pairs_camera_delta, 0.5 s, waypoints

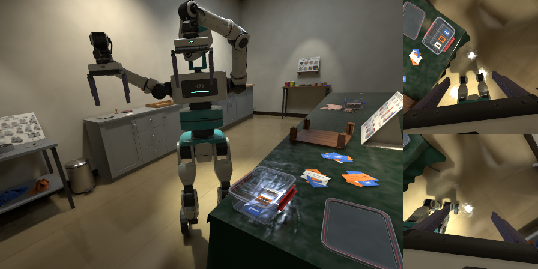R -409 -150 866, 8 95 30, -100 9 -3, 128. L -29 -210 774, 7 95 30, -100 9 -3, 128. Base. Camera 464, -8 -95 -30

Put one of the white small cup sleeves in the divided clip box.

R: position x=+0 y=+0 z=+0 rotation rx=+0.1 ry=+0.0 rz=+0.0 | L: position x=+1 y=+0 z=+0 rotation rx=+0.1 ry=+0.0 rz=+0.0 | base forward=+136 left=+15 turn_left=+13.1
